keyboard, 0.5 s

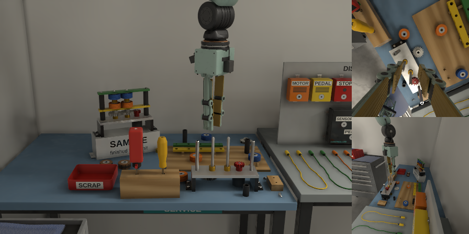R 122 366 1174, 0 100 0, 58 0 81, 42. Camera 563, 0 29 96, 100 0 0

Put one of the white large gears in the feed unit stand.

> f7 w14 e20
